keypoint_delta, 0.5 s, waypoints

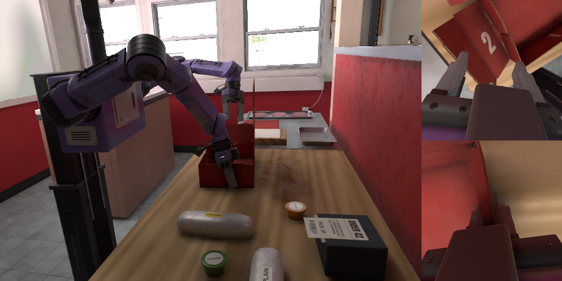R 52 424 906, 24 96 -11, -15 -8 -99, 17. L 86 277 1246, -2 94 -35, -76 -24 -61, 70. Base. Camera 1264, -2 29 96, 100 6 0

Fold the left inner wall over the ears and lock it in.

R500505503502499490503498499 L507548609603447433495497475 B500500500
